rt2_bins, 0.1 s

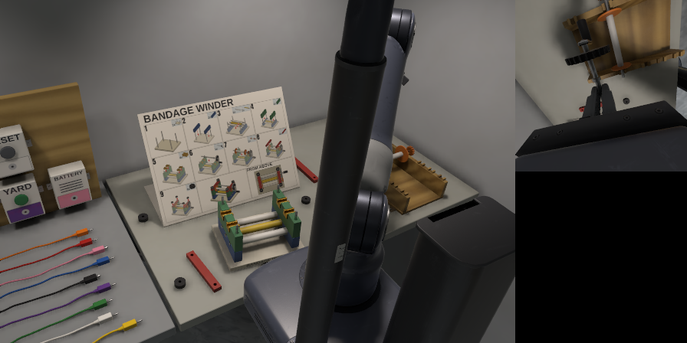R 480 -391 175, 1 0 -100, -100 -2 -1, 7. Base. Camera -409 462 851, 71 -39 -59, -46 -89 4

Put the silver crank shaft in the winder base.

0 122 146 127 128 128 127 255 128 128 128
